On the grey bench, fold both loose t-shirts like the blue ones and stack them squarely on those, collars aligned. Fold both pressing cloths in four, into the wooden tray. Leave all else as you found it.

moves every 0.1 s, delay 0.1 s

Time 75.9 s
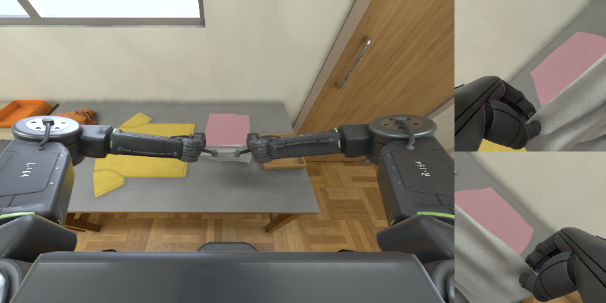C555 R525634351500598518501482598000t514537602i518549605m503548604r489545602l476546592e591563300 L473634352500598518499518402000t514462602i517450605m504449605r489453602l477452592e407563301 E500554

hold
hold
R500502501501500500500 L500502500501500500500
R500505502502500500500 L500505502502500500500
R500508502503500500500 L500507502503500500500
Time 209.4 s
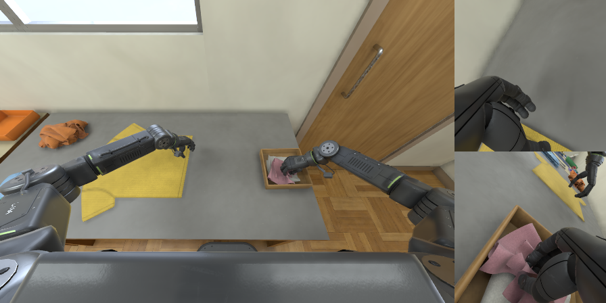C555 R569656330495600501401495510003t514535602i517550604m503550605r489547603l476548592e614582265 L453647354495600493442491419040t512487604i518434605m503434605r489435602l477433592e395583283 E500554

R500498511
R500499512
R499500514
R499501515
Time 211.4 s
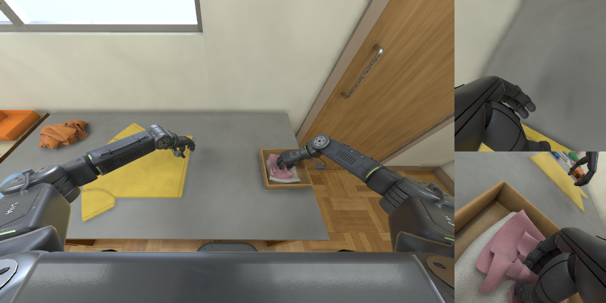C555 R570660340498600500401498510018t513524604i517555605m503555605r489555602l476557592e607587274 L453647354495600493442491419040t512487604i518434605m503434605r489435602l477433592e395583283 E500554

hold
Rt500494501m500505501
Rt500496500m500503500
Rt500494500i500502500m500505500r500503500l500503500
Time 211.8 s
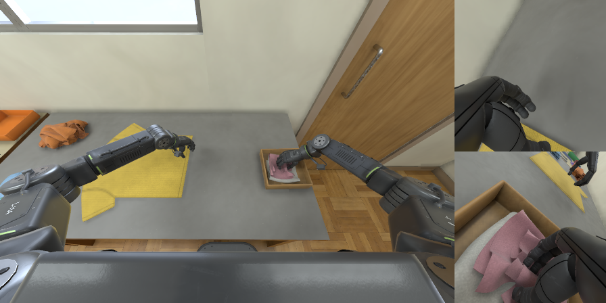C555 R570660340498600500401498510027t513520605i517560605m503559605r489558602l477559592e607587274 L453647354495600493442491419040t512487604i518434605m503434605r489435602l477433592e395583283 E500554

Ri500501500
Rt500493500i500502500m500506500r500504500l500504500
Rt500494500i500502500m500505500r500503500l500503500
Rt500494499i500504500m500506500r500504500l500504500
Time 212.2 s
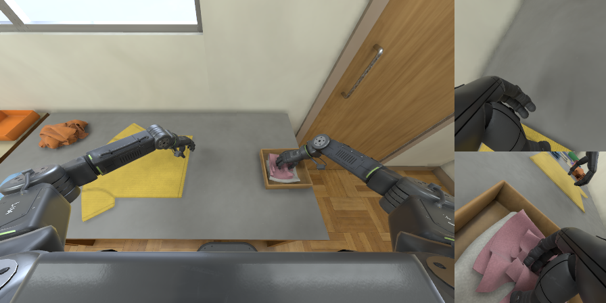C555 R570660340498600500401498510035t512514605i517561605m503563605r489562603l477563592e607587274 L453647354495600493442491419040t512487604i518434605m503434605r489435602l477433592e395583283 E500554

Rt500495499i500505500m500506500r500504500l500504500
Rt500496499i500507500m500506500r500504500l500505500
Rt500500501i500507500m500506500r500504500
Rt500499501i500509500m500506500r500505500l500505500
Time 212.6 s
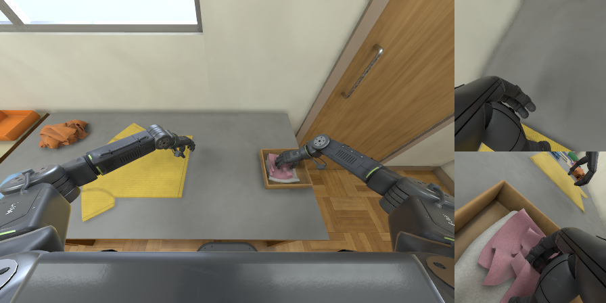C555 R570660340498600500401498510047t512508604i517567605m503570605r489566603l477568592e607587274 L453647354495600493442491419040t512487604i518434605m503434605r489435602l477433592e395583283 E500554

Rt500500501m500505500
Rt500498500i501507500m500505500r500505500l500504500
Rt500498500i501505500l500503500
R500499499
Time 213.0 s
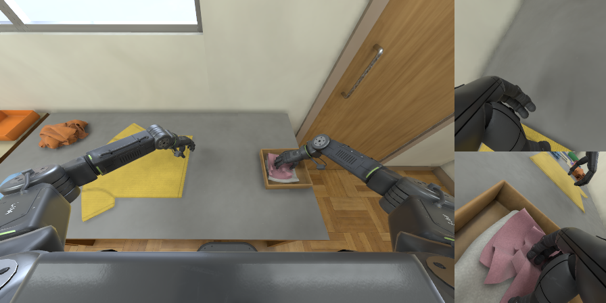C555 R570660340498600500401498510056t512507605i518576605m503576605r489572603l477574592e607587274 L453647354495600493442491419040t512487604i518434605m503434605r489435602l477433592e395583283 E500554

R500496499m500501501
R500492499t500501500m500502501r500499500l500499500
R500488499t501507499i499496500m500498500r500497500l500498500
R500486499t501512499i499493500m500495499l500499499
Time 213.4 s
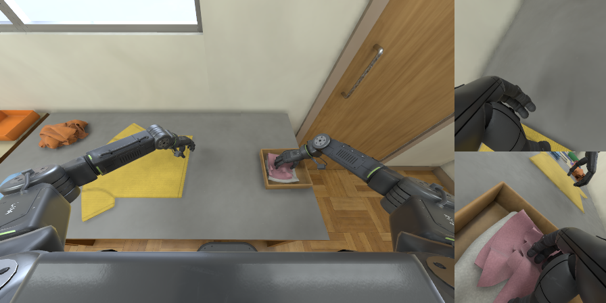C555 R570659340498600500401498510057t512507605i518577605m503577606r489573603l477572593e607586274 L453647354495600493442491419040t512487604i518434605m503434605r489435602l477433592e395583283 E500554

R500484499t501515498i499491500m500494499l499501499
R500482499500501500500t500493500i500499500m500498500r500502500l499506498
R500481499500504500500
R502481499500508500500
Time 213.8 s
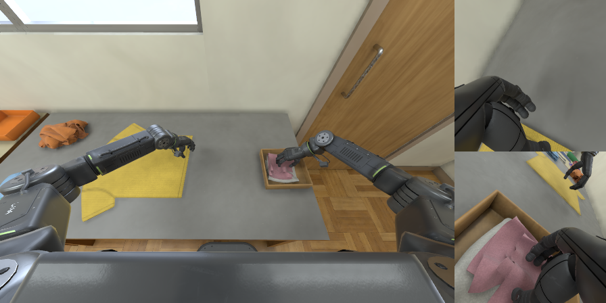C555 R570654340498600500401498510044t513514604i517571605m503572605r489571603l478571593e609584273 L453647354495600493442491419040t512487604i518434605m503434605r489435602l477433592e395583283 E500554

R504481499500512500500l499505499e512486492
R506481499500514500500l499503499
R509481499500515499500l499503499
R512482499500515499500l500500499
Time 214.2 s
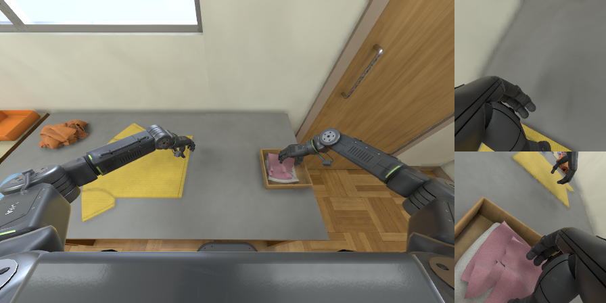C555 R571647340499600500403499526054t513506604i518573605m503573605r489573603l477575592e614579269 L453648354495600493442491419040t512487604i518434605m503434605r489435602l477433592e395583283 E500554

R514483499500515499500l500499500
R514484499500514500500
R514486499500513500500l500499501
R514487499500512500500
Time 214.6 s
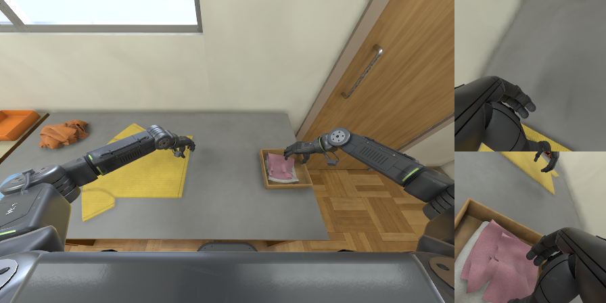C555 R576642340500600500408499540054t513506604i518573605m503573605r489573603l477574591e617576266 L453648354495600493442491419040t512487604i518434605m503434605r489435602l477433592e395583283 E500554

R513489499499510500500l500501500
R511492499499508500500
R507495499500505500500l500501500
hold
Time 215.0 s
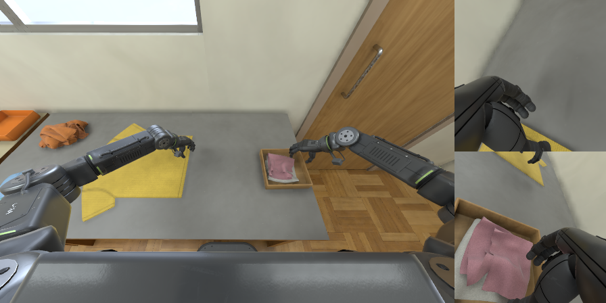C555 R580639340500600500413500550054t513506604i518573605m503573605r489573603l477575592e619573263 L453648354495600493442491419040t512487604i518434605m503434605r489435602l477433592e395583283 E500554

R501498499
hold
R500499499
hold
B499502500
B497508500
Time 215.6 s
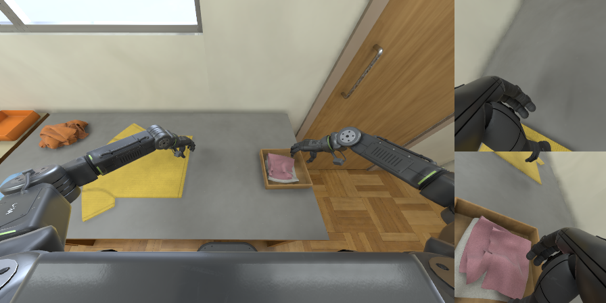C555 R580639340500600500414500551054t513506604i518573605m503573605r489573603l477575592e620572262 L453648354495600493442491419040t512487604i518434605m503434605r489435602l477433592e395583283 E500554

B494518500
L497499498500500499500 B490527500
R495497498500500499500 B487536500
B484544500
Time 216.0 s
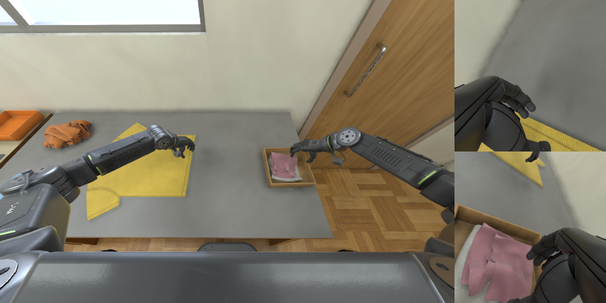C555 R579639339499600500414499551054t513506604i518573605m503573605r489573603l477575592e618572261 L452648353494600493442491419040t512487604i518434605m503434605r489435602l477433592e393583282 E500554

B481551499
B479556499
B478561500
L499500499 B477564500
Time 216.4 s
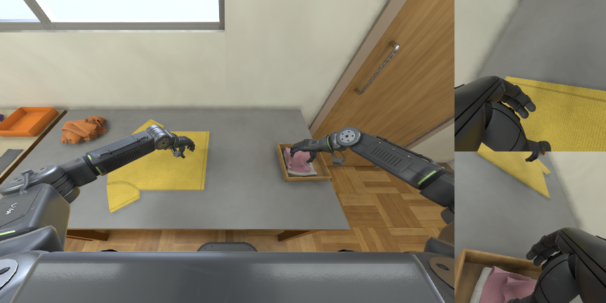C555 R580639340500600500414500551054t513506604i518573605m503573605r489573603l477575592e616572261 L453647354495600493442492419040t512487604i518434605m503434605r489435602l477433592e391583281 E500554

R499499499 B476565500
B476566500
B477565500
B478562499
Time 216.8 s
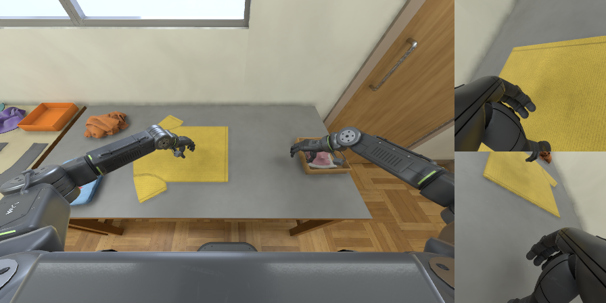C555 R580639340500600500414500551054t513506604i518573605m503573605r489573603l477575592e620572262 L453648354495600493442492419040t512487604i518434605m503434605r489435602l477433592e395583283 E500554

B479558499
B480553500
B483546500
B486538500
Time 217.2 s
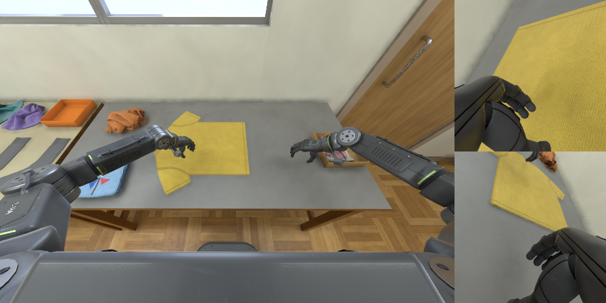C555 R581639340500600500414500551054t513506604i518573605m503573605r489573603l477575592e621572262 L453648354495600493442492419040t512487604i518434605m503434605r489435602l477433592e395583283 E500554

B489530500
B492522500
B495512500
hold
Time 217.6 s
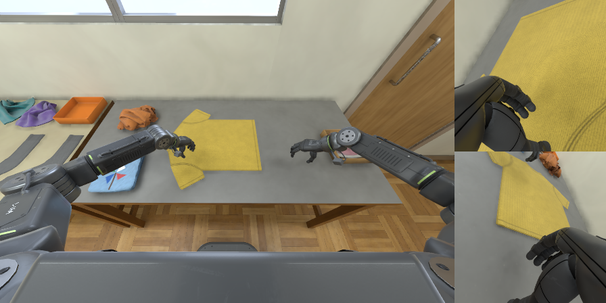C554 R581639340500600500414500551054t513506604i518573605m503573605r489573603l477575592e621572262 L453648354495600493442492419040t512487604i518434605m503434605r489435602l477433592e396583283 E500554

hold
hold
hold
hold
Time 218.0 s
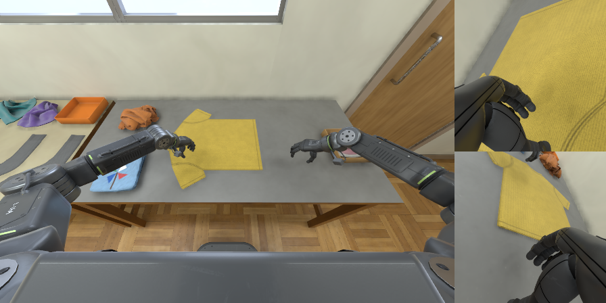C555 R580639340500600500414500551054t513506604i518573605m503573605r489573603l477575592e619572262 L453648354495600493442491419040t512487604i518434605m503434605r489435602l477433592e394583283 E500554

hold
hold
hold
E501500
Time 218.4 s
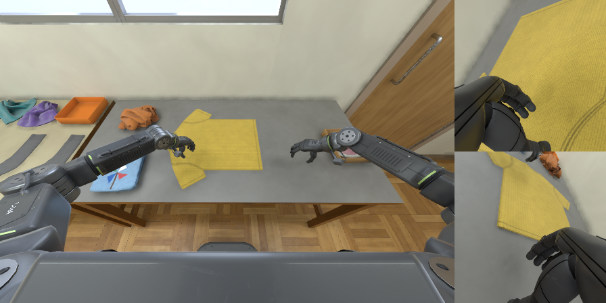C555 R581639340500600500414500551054t513506604i518573605m503573605r489573603l477575592e620572262 L453648354495600493442492419040t512487604i518434605m503434605r489435602l477433592e395583283 E500554

E516497
E542494
E568490
E577489
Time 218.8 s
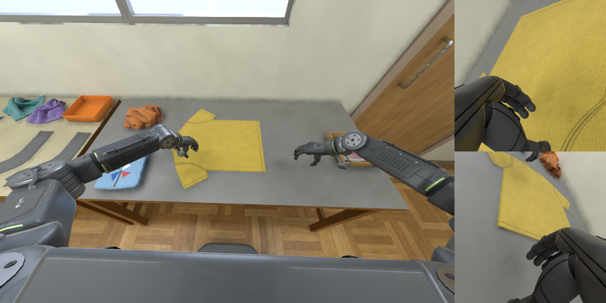C554 R590639331500600500419500559054t513506604i518573605m503573605r489573603l477575592e622572250 L465648357494600494435492425040t512487604i518434605m503434605r489435602l477433592e400583292 E505554

E562491
hold
hold
hold
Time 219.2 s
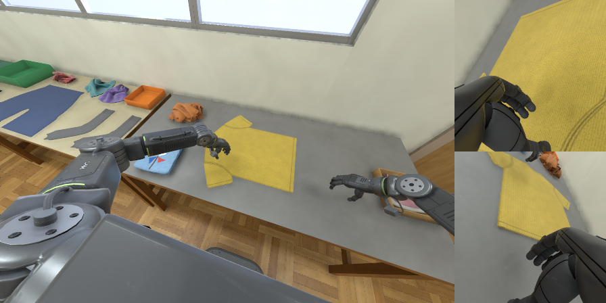C552 R611640306500600500435500576054t513506604i518573605m503573605r489573603l477575592e623573220 L495649361493600495419492442040t512487604i518434605m503434605r489435602l477433592e417584313 E519552

hold
hold
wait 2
E489502
E466505
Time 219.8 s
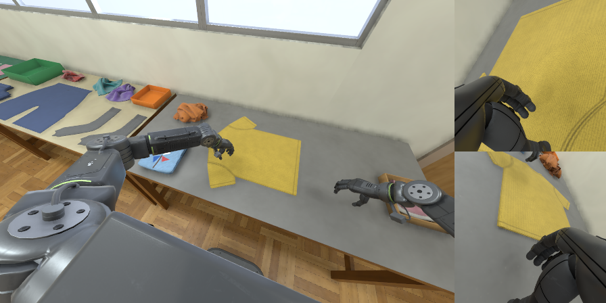C552 R613640304500600500436500577054t513506604i518573605m503573605r489573603l477575592e623573218 L498649361493600495418492444040t512487604i518434605m503434605r489435602l477433592e418584315 E520552

E438509
E424511
E431510
hold
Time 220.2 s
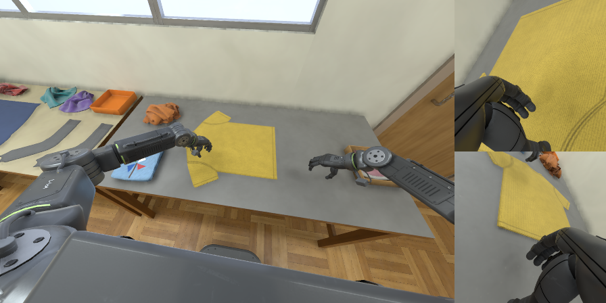C554 R592639330500600500420500560054t513506604i518573605m503573605r489573603l477575592e623572248 L467648358494600494433492426040t512487604i518434605m503434605r489435602l477433592e401583293 E506554

hold
hold
hold
hold
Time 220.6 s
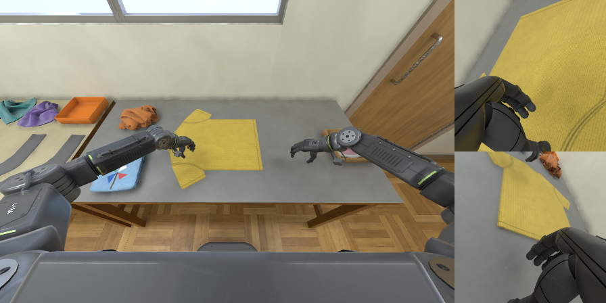C555 R580639340500600500414500551054t513506604i518573605m503573605r489573603l477575592e620572262 L453648354495600493442492419040t512487604i518434605m503434605r489435602l477433592e395583283 E500554

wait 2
R495499499500499500500 L500499495501499500500r500499500l500499500
R490499500500498500500t500501500 L500499491501497500500t500501500
R484500501500497500500 L500500487501495499500
R480500501500496500500i500499500m500499500l500499500 L500500484501494499500m500499500l500499500
R477501501501495501500 L501500482501493499500
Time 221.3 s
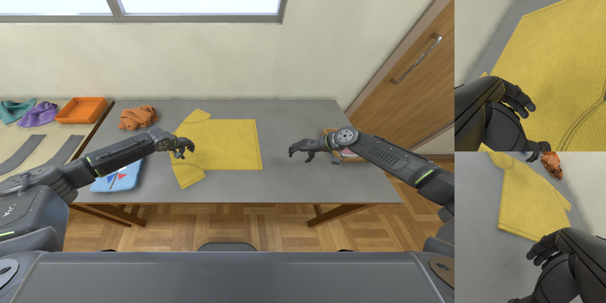C555 R577639340500600500413500549054t513506604i518573605m503573605r489573603l477575592e619573264 L453648351496600494445493417041t512487604i518434605m503434605r489434602l477432592e393583280 E500554

R476501501501494501500l500501500 L501500481502493499500t500501500i500499500m500499500r500499500
R475502502501494501500l501500500 L502500479502492499500
R473503502500494501500t500501500r500499500l500499500 L502500478502491499500t500501500m500499500r500498500l500499500
R473504502500493500500 L501501478502490499500t500501500
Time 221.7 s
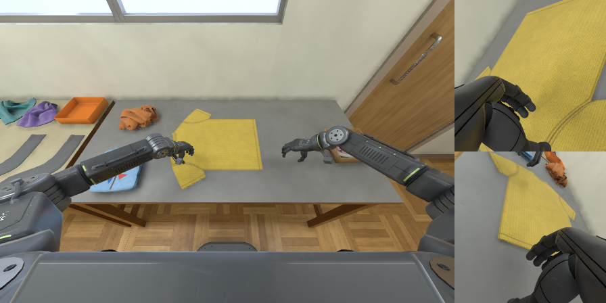C555 R569640341499600500410499543053t513506604i518572605m503572605r489572603l477575592e616576267 L453648345497600496452495412042t512488604i518433605m503433605r489433602l477431592e390585275 E500554

R472506502500493500500t500502500i500499500 L501501478502490499500t500501500i500499500m500499500
R472507501501493501500t500501500m500499500 L501501478503490499500t500501500
R473508501501493501500t500501500m500500501l500499500 L501502479503490499500t500502500i500499500m500499500r501499500l500499500
R473508501501492501500m500499500 L501503479503489499500
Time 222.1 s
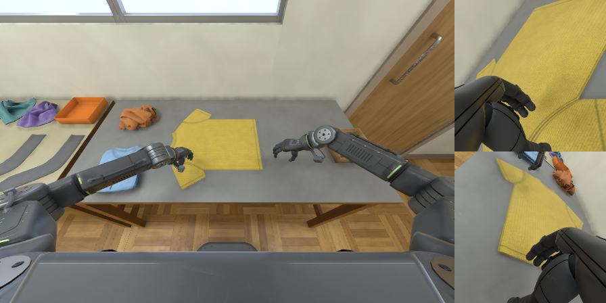C555 R560642342498600500407498536051t513508604i518571605m503572605r489572603l477573592e613579271 L454648338498600498463498407044t512489604i518432605m503432605r489432602l477430592e388587270 E500554

R474509501500492501500i500499500m500499500r500499500 L501503480502489499500i500499500m500499500r500499500l500499500
R475510501500492501500 L501504481502489499500m500499500
R476511501500492501500t499501500 L500503483502489499500t500501500i500498500m500499500r500499500l500499500
R478511500501492500500m500499500 L500504485502489499500i500499500m500499500
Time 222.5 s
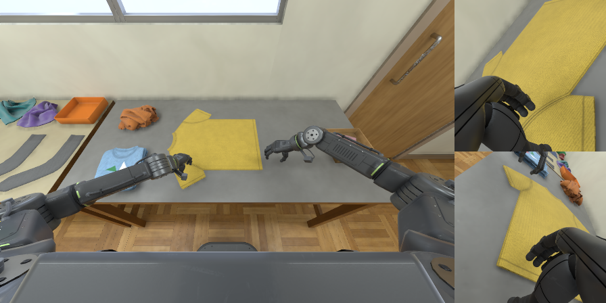C555 R552645343497600500404497527050t513508604i518570605m503571605r489571603l477572592e608583276 L454650332500600501475501403046t512490604i518432605m503431605r489431602l476429592e387589266 E500554

R479511499501493500500e486507512 L500504486502490499500
R481512499501493501500e487506511 L501505487502491499500
R482512499501494501500e487507510 L500507489502491500500
R484514499500494501500 L500510490502492500500
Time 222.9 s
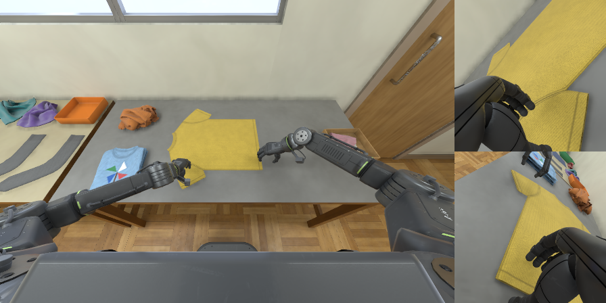C555 R545649343497600501402497518049t512509604i518570605m503570605r489571603l477572592e603585279 L454651328501600503486503401048t512491604i518431605m503431605r490430602l476428592e388592263 E500554

R486515499500495501500 L500512492501492500500
R489517499500496501500 L500514492501493500500
R490516499501496500500 L500514494500494500500e506507499
R492514499501496500500 L500512495500495500500
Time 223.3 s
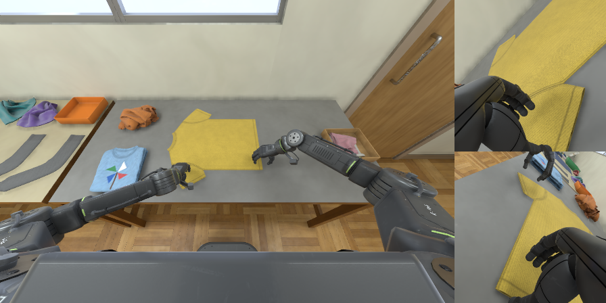C555 R541654343495600500401495513049t512509604i518570605m503570605r489571603l477572592e600588281 L454655326501600504494505400048t512491604i518431605m503431605r490430602l476428592e389594261 E500554

R493512499 L500510496500496500500
R496508499
R497504499500499500500
L501501498
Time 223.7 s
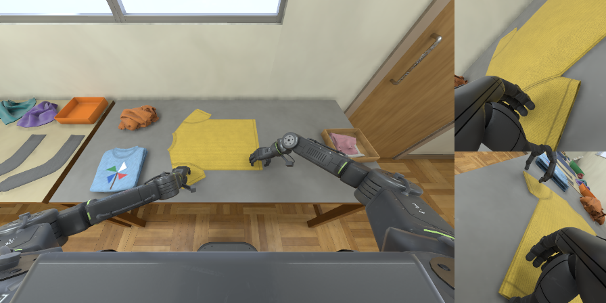C555 R539659343495600501401495510049t512509604i518570605m503570605r489571603l477572592e597590282 L454658324500600505499505400048t512491604i518431605m503431605r490430602l476428592e390596261 E500554

hold
L500500499
hold
R501500499 L500500499
R501502499 L500502499
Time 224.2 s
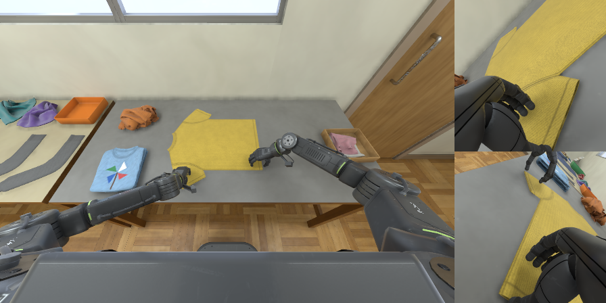C555 R538659343495600500401495509049t512509604i518570605m503570605r489571603l477572592e596591282 L454659324500600505499505400048t512491604i518431605m503431605r490430602l476428592e391597261 E500554

R500504499 L500504499
R500505499 L500506499
R500506499 L500507498
R500507499 L501508498
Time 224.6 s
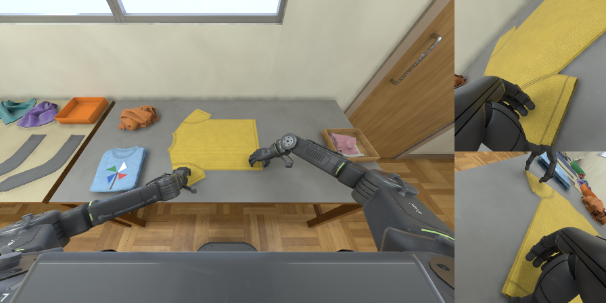C555 R538660343495600500401495509049t512509604i518570605m503570605r489571603l477572592e596591282 L454660324500600504499504400048t512491604i518431605m503431605r490430602l476428592e391597260 E500554

R500507499 L501507498
R500506499500500499500 L501506499
R499504498t500502500i500499500r500495500l500495500 L500504499t501497500i500502500m500501500r500505500l501505500
R498503498t501508500i500496500m500498500r500494500l500494500 L500503500t501491500i500504500m500502500r500506500l501506500
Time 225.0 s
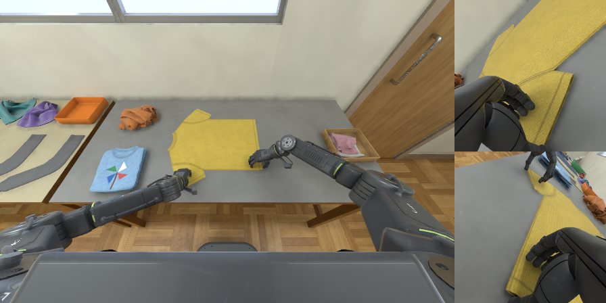C555 R538663343496600500401496509049t512509604i518570605m503570605r489571603l477572592e595592283 L455663324500600505499505400048t512491604i518431605m503431605r490430602l476428592e392598260 E500554

R498503499t501512500i500494500m500497500 L500503501t501486499i500507500m500504500
R497503500t502517499i500492500m500496500r500497500l500498500 L500503503t501483498i500508499m500505499r500503500l500503500
R497503500t502517498i500493499m500495499r500497500l500498500 Lt502483497i500507499m500505499r500503500l500503500
R497503500t501515497i500493499m500494499r500496500l500496500 L500502504t501486497i500506499m500506499r500505500l500505500
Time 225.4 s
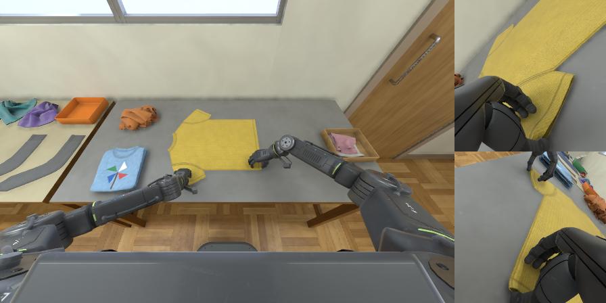C554 R538663344497600500401497509036t513517604i517564605m503567605r489565603l477566592e594592284 L454663325500600504499504400032t512481604i518438605m503435605r490436602l477435592e392598261 E500554

R497502499t501511498i500493499m500494500r500494500l500494500 L500501503t501491499i500506500m500505500r500505500l500505500
R498501498t500507498i500494499m500495500r500494500l500494500 L500501502m500504500r500505500l500505500
R498501498t500505499i500494499m500495500r500495500l500495500 L500501501t500496500i500504500m500504500r500504500l500504500
R498501499500500500500m500495500r500496499l500496500 L500501501t500499500i500504500m500504500r500504500l500504500
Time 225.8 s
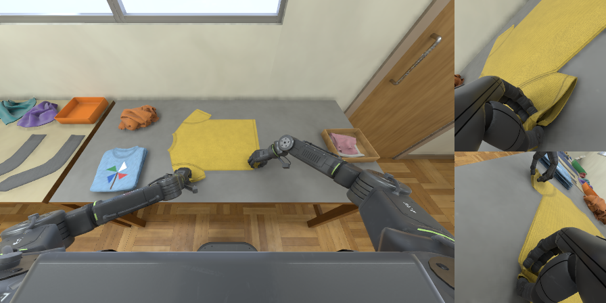C555 R537663343496600500401496509015t514530601i517557604m503561604r489558603l477560592e594593283 L455663326500600505499505400015t514469602i518444604m503440604r490442602l477441592e393599261 E500554

R498501499500500501500t500503500i500496500r500497499l500497500 L499501501t500498499i500504499m500504500r500504500l500504500
R498501499i500497500m500497500r500497500l500497500 L499501502501500500500t500499500i500503500r500504500
Rm500497500r500497500 Lt500502501i500501500l500503500
R499501499t500498501r500497500l500497500 Lt499504502i500499501m500501501
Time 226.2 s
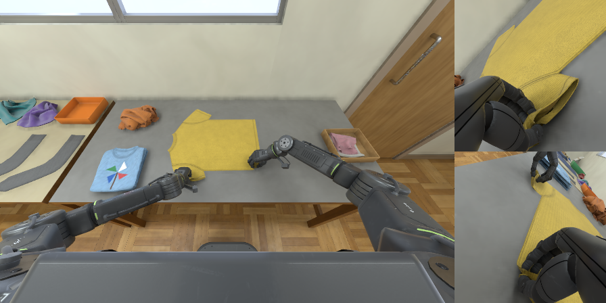C555 R536663344495600501401495509009t514533601i518553604m504556604r489554602l476556592e594593283 L455663326500600505499505400009t514468602i518448604m503444604r490447602l477445592e393599261 E500554

Rt500496502i500501501m500499501 Lt499505502r500502500l500502500
Rt499495502r500498500
Rt499496501l500498500 Lr500502500l500502500
Rm500499501r500498500 Lt500503501
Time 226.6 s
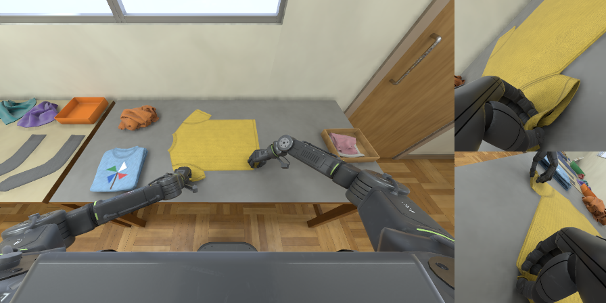C554 R536663344495600501401495509012t513529603i517553604m503555604r489551602l476553592e593593283 L455663327500600506499506400012t513471603i518447604m503445605r490450602l477448592e393599261 E500554

Rt500497501
Rt500499500
R499502499t500502500i500499500m500499500 L500501501t499504501r500499500l500499500
R498502499500500500500t500504499i500498500m500498500 L500501502t499503501i500500501m500501501r500497500l500497500
R497501499t501509497i500496499m500497499 L500501503t499500500i500499500m500499500r499500500l500499500
R497501499t501511497i500495499m500497500r500499500l500499500 Lt500493498i500502499m500501499r500501500l500501500
